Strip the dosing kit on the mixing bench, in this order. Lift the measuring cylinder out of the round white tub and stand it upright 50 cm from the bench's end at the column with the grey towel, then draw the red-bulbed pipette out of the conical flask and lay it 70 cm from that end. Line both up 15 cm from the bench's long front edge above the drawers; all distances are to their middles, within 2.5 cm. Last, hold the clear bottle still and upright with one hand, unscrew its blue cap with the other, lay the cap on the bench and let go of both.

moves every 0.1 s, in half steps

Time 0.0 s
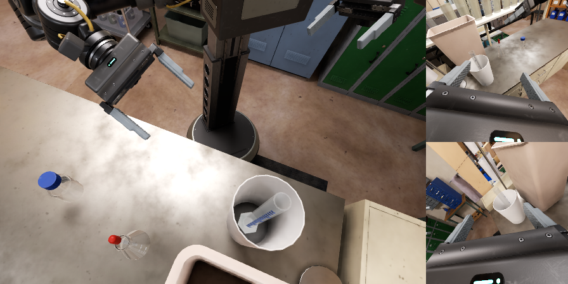C563 R487584308576537446435536433110e404594375 L570575353430537439451537579110e675578391

R504500492500498500470 L498498492497502497500
R527486491498492501500
R545500477498492507500
R568520457497494518500
R589528444495492525500
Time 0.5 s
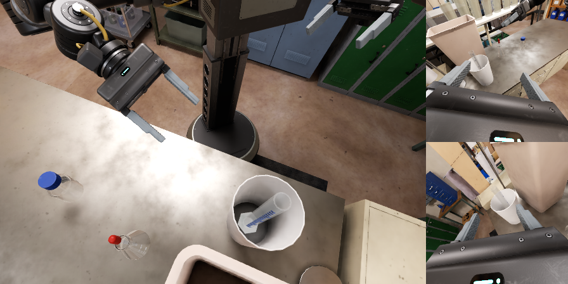C563 R495585304575541449435530430080e405587371 L569574353430538439451538579110e676579392

R599534441494492527500
R599538441494490527500
R593540443496490527500
R587542443496490527500e545438452
R583544444497490524500
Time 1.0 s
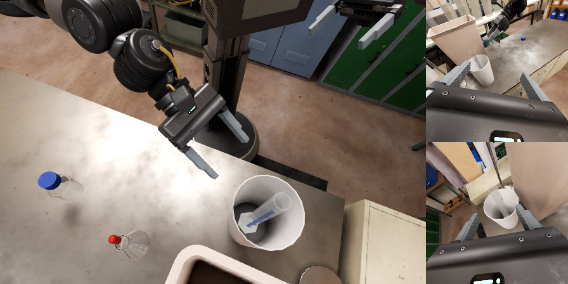C563 R518595291567556452436511424080e420563351 L570574353430537439452538579110e675578391

R581546445497490524500
R572540450497492522500
R558532458497494518500
R538518473499496511500
hold
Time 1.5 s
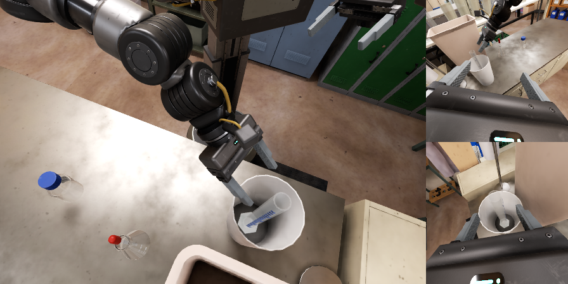C563 R533603282561564454440500420080e439553336 L570574353430538439452538579110e675578391

R500502494
hold
hold
L494498489
hold
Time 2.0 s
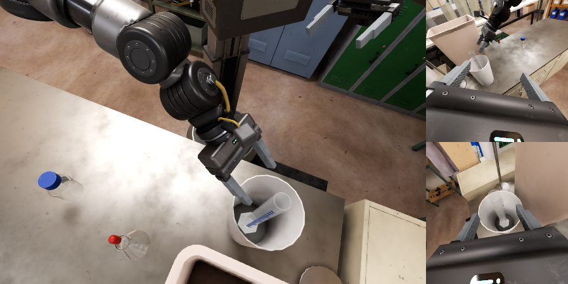C563 R532603282561564454440500420080e439553336 L569574354430538439452538579110e675578391

R505504490
R505504488
R502504487
hold
hold
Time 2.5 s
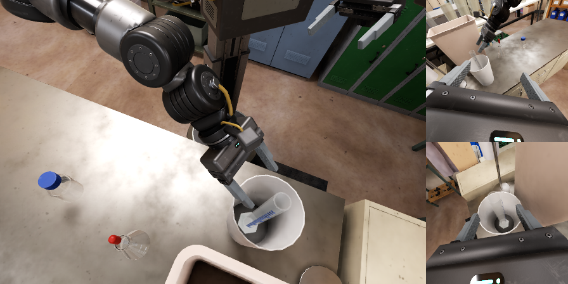C563 R533603281561564454440500420080e440553335 L569574353430537439452538579110e675578391

hold
hold
R513516483502500499496
R529528474
R541542466e501488504
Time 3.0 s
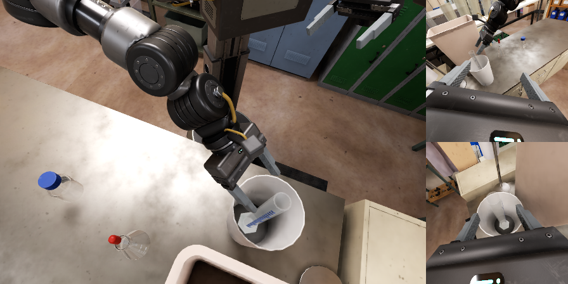C563 R535606279561564454440500420080e442554334 L569574353430538439452538579110e675578391

R546544460e506472506
R543546459e512470505
R542544461e508478504
R535540466
R528534470
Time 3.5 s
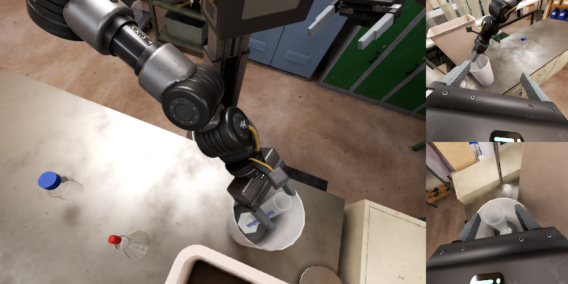C563 R546616272561565455440500420076e456553326 L569574353430538439452538579110e675578391

R514522477
R506510486500502500500
hold
hold
R500504494
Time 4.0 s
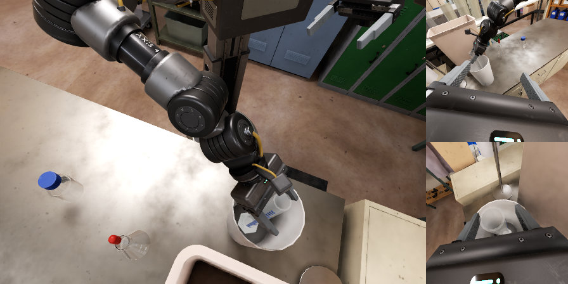C563 R547617271561564454440500420076e458554325 L569574353430538439452538579110e675578391

hold
hold
R498504492
hold
R498504492
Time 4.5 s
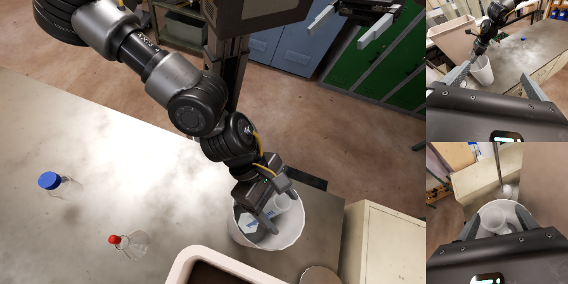C563 R547618271561564454440500420076e458554325 L569574353430538439452538579110e675578391

hold
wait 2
R499504492502500499460
R499504490502500499460
R497504490502500499460
R498504492500500500460
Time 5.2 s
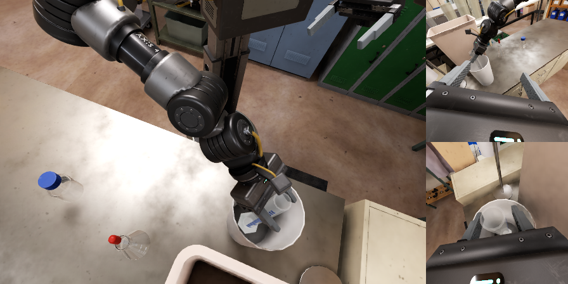C563 R547618271561564454440500420055e458554325 L569574353430538439452538579110e675578391

R499504492500500500460
R499502492500502500460
hold
hold
R499488492502500499500
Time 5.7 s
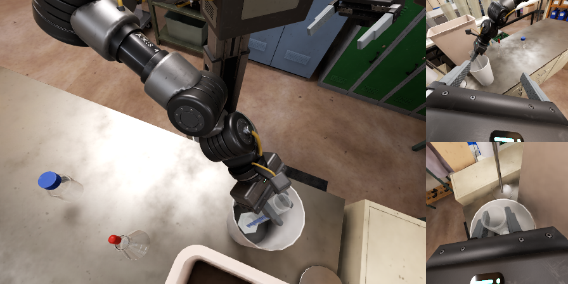C563 R547618271561564453440499420034e458554325 L569574353430538439452538579110e675578391

R499462492
R499428492
R500402494
R500386494
R502382493e454424561
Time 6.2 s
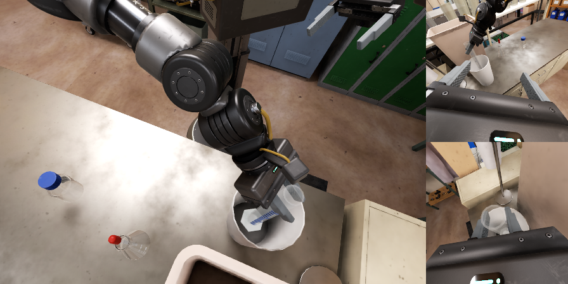C563 R547600271561564454440500420034e458545329 L569574353430538439452538579110e675578391

R502380493e457428562
R501380491
R499380490
R497380490
R491382497500500500500
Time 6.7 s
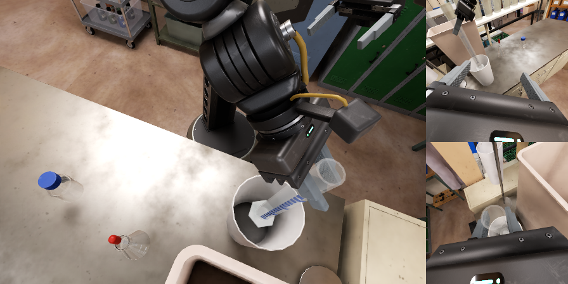C563 R547571271561564454440500420034e460532335 L569574353430538439452538579110e675578391

R482384510500498500500
R462398527500496500500e428448582
R440418542499494498500
R421446555501492497500
R409474563501490497500
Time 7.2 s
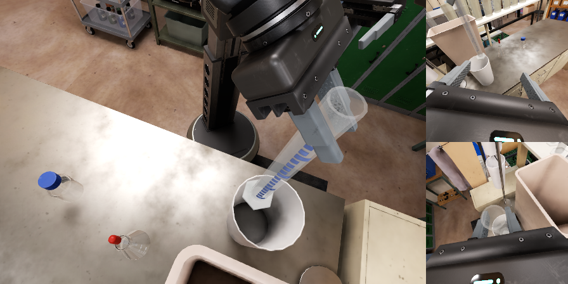C563 R537549280563564456443499418034e453524345 L570574353430537439452538579110e675578391

R404496569502488499500
R405510570502488499500
R411524569502488499500
R422544565502490499500e369576578
R436570554503492501500
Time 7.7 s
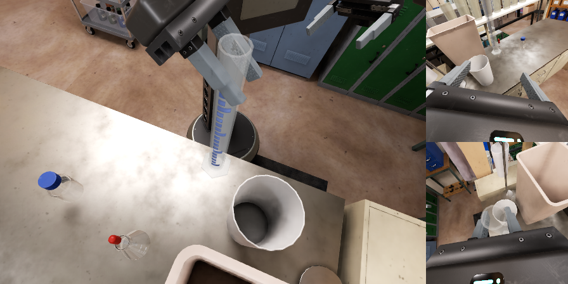C563 R514552297567564461450500414034e430532357 L569574353430538439452538579110e675578391

R452592539503492501500
R469610521
R485616507502496499500
R496618499
R503618497
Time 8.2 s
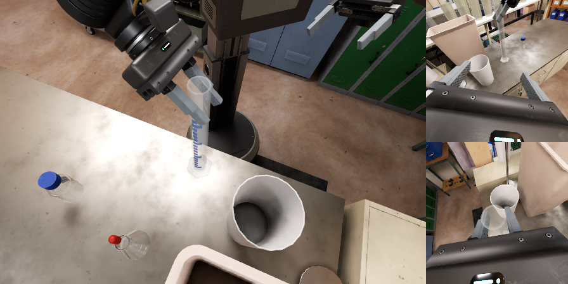C563 R506577303567564463453499412034e417551360 L569574353430538439451538579110e675578391

R508616498504498499500
R508618498
R507614496
R510608493501498497500
R516588491500498494500
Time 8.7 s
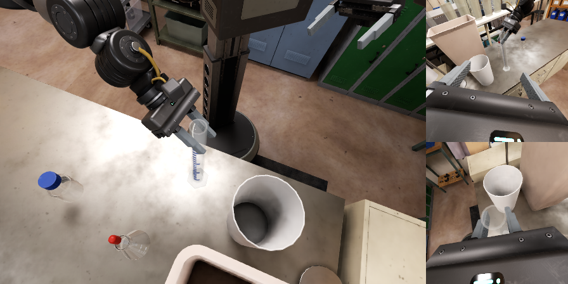C563 R506607304566565464453499412034e414564358 L569574353430538439451538579110e675578391

R520560489
R524532490499498490500
R526514490
R528500489498500488500
hold
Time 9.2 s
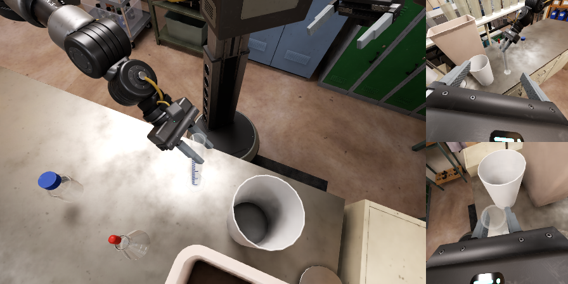C563 R506619304566565464453499412034e413568358 L569574354430537439451538579110e675578391

hold
hold
hold
R518488486499498492500
hold
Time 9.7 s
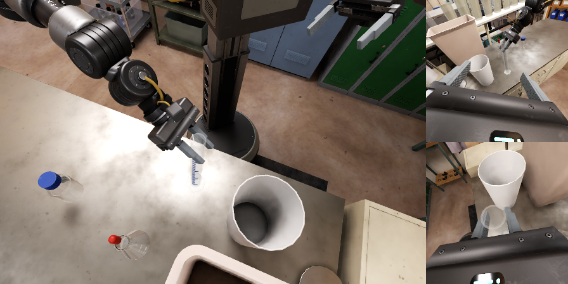C563 R506619304567565464453499412034e413568358 L569574353430538439451538579110e675578391

hold
hold
R525488486499500492500
R521488487
R519488488499498492500
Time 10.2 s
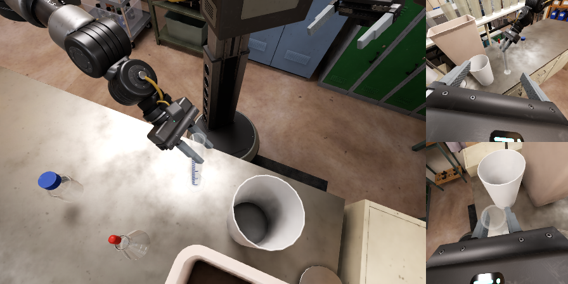C563 R505619304566566463452499412034e413568358 L569574353430537439451538579110e675578391

R520488485499498492500
hold
R525486486
R525488486499498492530
R527488485499498490500
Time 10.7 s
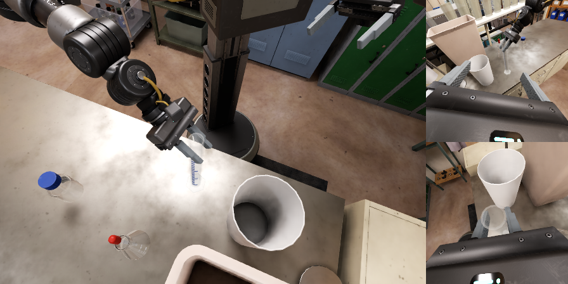C563 R505619304566566464453499412038e413568358 L569574353430537439451538579110e675578391

R531490484498500488500
R532484483498500486500
hold
R529476484
hold
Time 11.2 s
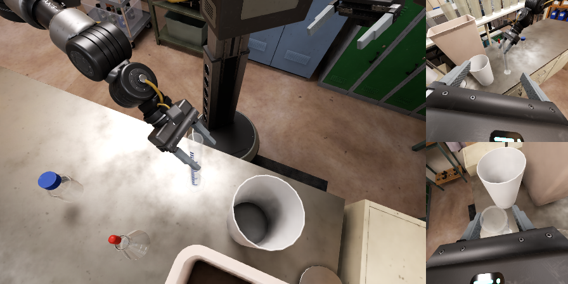C563 R505620304566566464453500412064e413568358 L569574353430538439451538579110e675578391

hold
R527476485
R515462493
R496444506496496489500
R468428519497496490500e450646575
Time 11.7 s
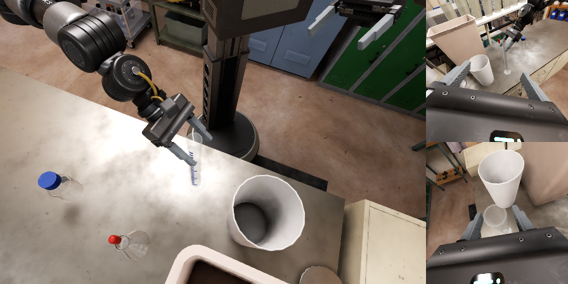C563 R502616306567565464453500412064e411572361 L570574353430537439451538579110e675578391

R446422528500498494500e464650564
R426440519504510501500e477626552
R420468498508526506500e484594543
R421506464513548508500e486554536
R428536433514566510500e488528529
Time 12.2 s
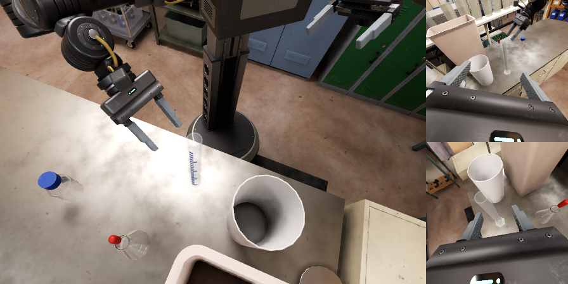C563 R482607307556568453434502425064e406587368 L569574353430538439451538579110e676578391

R432556413513574508500e492512520
R435560401508574506500e495506512
R437562394503572503500
R441558389498566501500
R445556387495562497500
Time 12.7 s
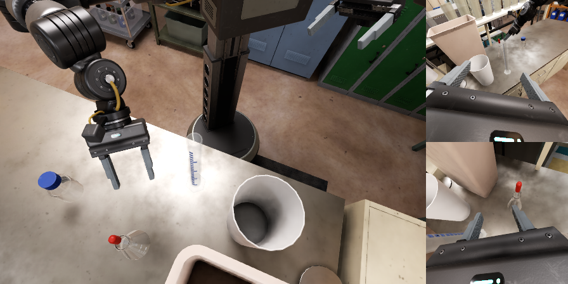C563 R467620287521572434405500470064e409578363 L569574353430537439451538579110e675578391

R446556389493558498500
R454550408493548498500
R467540429496536499500
R480524456497522499500
R488514476
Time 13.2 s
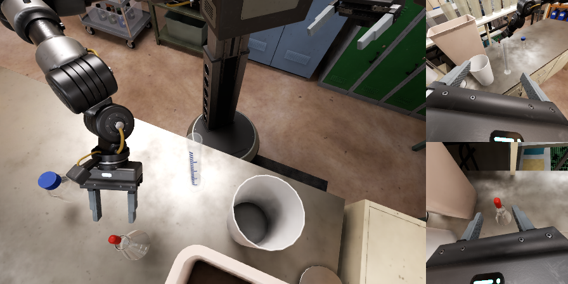C563 R456630269496568427400500505064e417569352 L569574353430538439451538579110e676578391

R495508491
hold
hold
hold
hold
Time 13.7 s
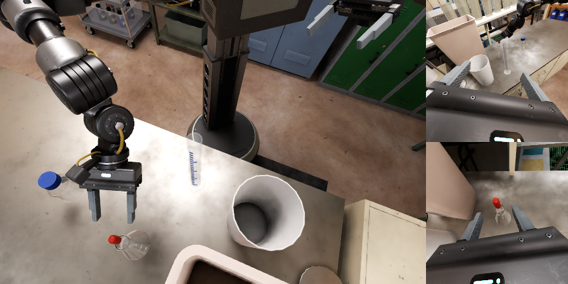C563 R456630269496568427400500505064e418570351 L569574353430538439451538579110e675578391

hold
R500504494
hold
hold
R498506492
hold
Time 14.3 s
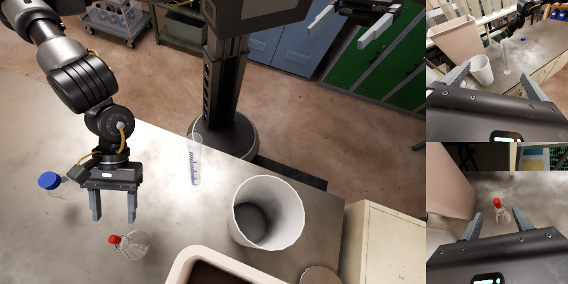C563 R456630269496568427400500505064e418569351 L569574353430537439451538579110e676578391

R498512486502502499484
R496524474
R495538458
R492548448
R490550444
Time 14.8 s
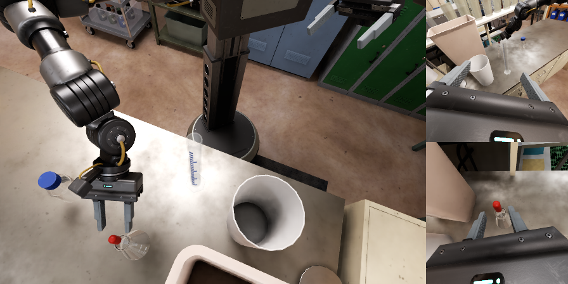C563 R456635263496568427400500505048e421569347 L569574353430538439451538579110e676578391

R490544451500502500500
R490532461e464512539
R488518476
hold
hold
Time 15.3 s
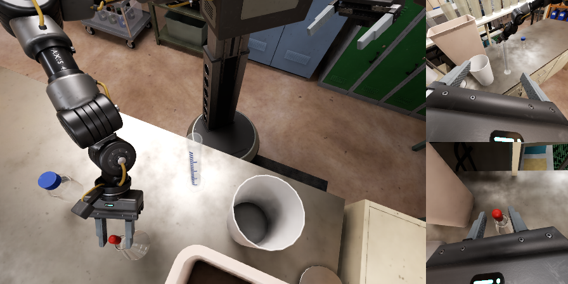C563 R456641257496568427400500505048e427567342 L569574353430538439451538579110e676578391

hold
hold
hold
R489504491
hold
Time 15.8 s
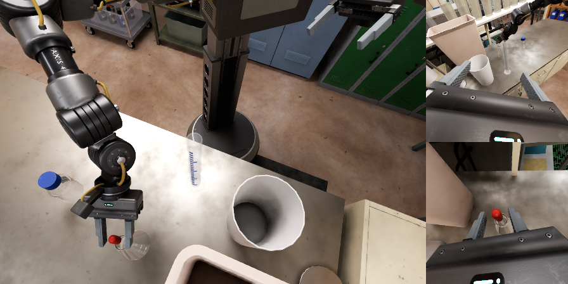C563 R456641257496568427400500505048e426568342 L569574353430538439451538579110e676578391

hold
hold
hold
R489504491502502499495
hold
hold
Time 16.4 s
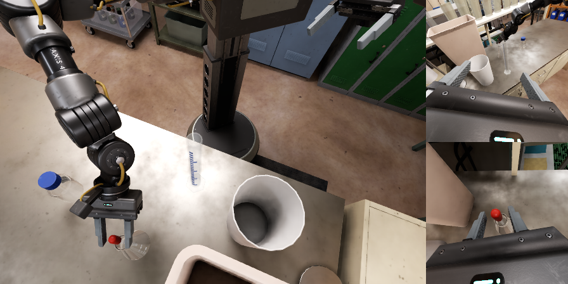C563 R455641257496568427400500505048e426568342 L569574353430538439451538579110e676578391

R491502492501502502500
hold
hold
R491504490502502499495
hold
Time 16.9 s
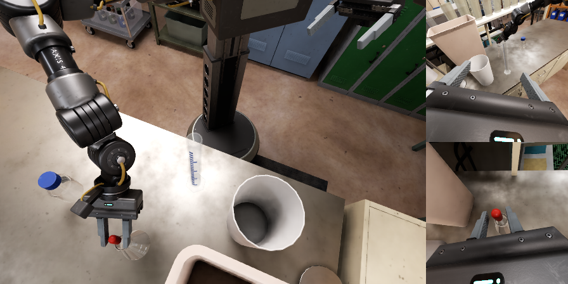C563 R456641257496568427400500505038e426567342 L569574353430538439451538579110e676578391

R489504491500502500495
hold
R489504493501502502495
hold
R491502490502502499495
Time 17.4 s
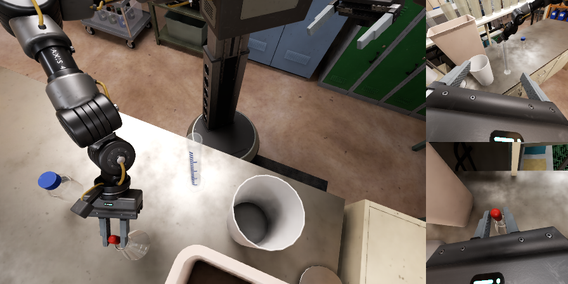C563 R455641257496568427400499505023e426567342 L569574353430538439451538579110e676578391

hold
R491502490502502499495
hold
R491504490501502502495
hold
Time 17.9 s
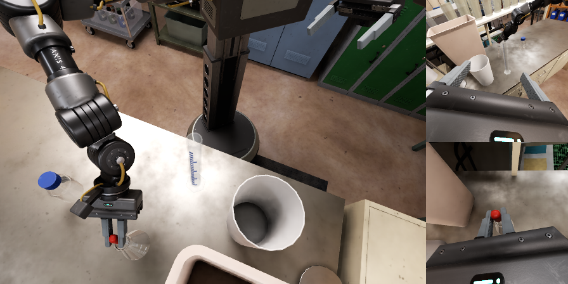C563 R455641257496568427400500505018e426567342 L569574353430538439451538579110e676578391

R489502493
R489480493
R491450492502502499505
R493416492
R493392492
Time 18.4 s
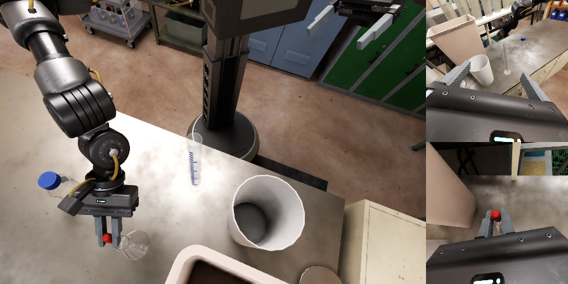C563 R455630257497568427400500505017e425564344 L569574353430538439451538579110e676578391

R496380493
R496374493
R496376493502504499500
R494380496501506496500e456482560
R496422520502518480500
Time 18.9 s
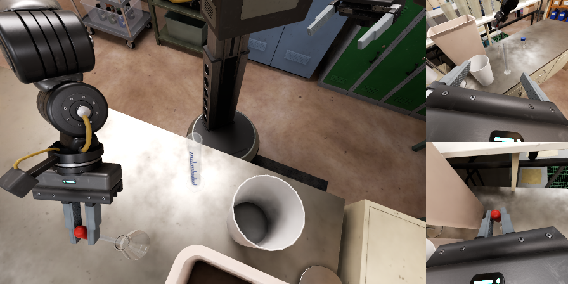C563 R456600258496568427400502507017e426553348 L569574353430537439451538579110e676578391

R498482553506534458500
R499532576506546441500
R505554580506550433500
R513562580505552431500
R520564575507550431500
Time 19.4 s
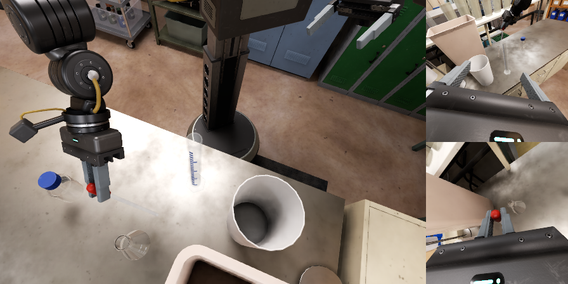C563 R456608278502571430422545543017e415563357 L569574353430538439451538579110e675578391

R521552558507540443500
R517540539506528460500
R512528525503520472500e465600549
R516522518502518474500e468584552 Le484424495
R516520516502516474500e470576556
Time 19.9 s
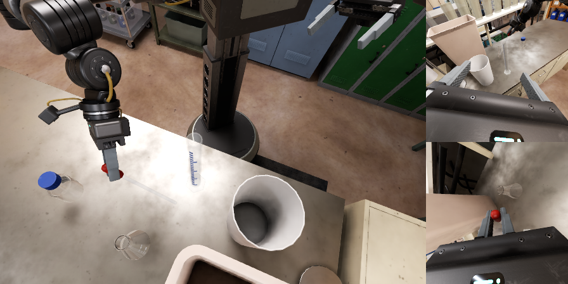C563 R456617289506572431449561560017e409578363 L569574353430537439451538579110e676578391

R507526523504518473500e466572565
R501544542507528462500e466586582
R499566563511540448500e461598607
R497578577514548439500e460604630
R497584581516552438500
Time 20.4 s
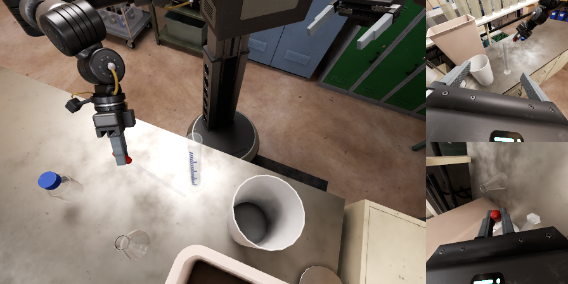C563 R455630304512574434494567574017e404589375 L569574353430538439451538579110e676579391

R494586580518554438500e470604661
R495588577518554438500e482606674
R492592578518554439500
R489592577518554439500
R487594576520554439500
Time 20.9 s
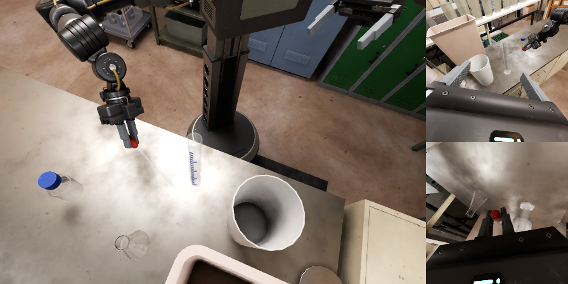C563 R452648323517575437552548571017e401609401 L569574353430538439451538579110e676579391

R483598577523556440500e555618711
R481600578523556442500e576610709
R480602574522554445500
R486602555516540459500
R493602530509524476500 L498498492494504496500
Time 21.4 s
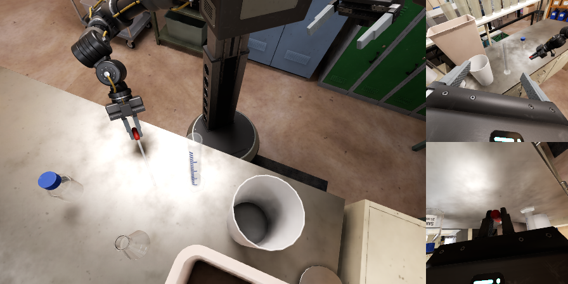C563 R447672342525576440591503542017e415634431 L569574354430537439451538579110e676579391

R499592509505510490500
R500578500
R501548496
R501526496
hold
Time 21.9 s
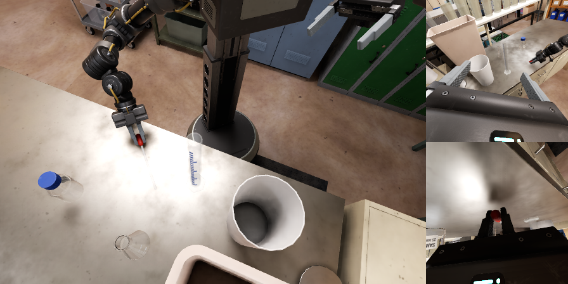C563 R447684343525576440592501540017e425644436 L569574353430537439451538579110e676579391

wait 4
R503508495
hold
hold
R503508495
R503514495
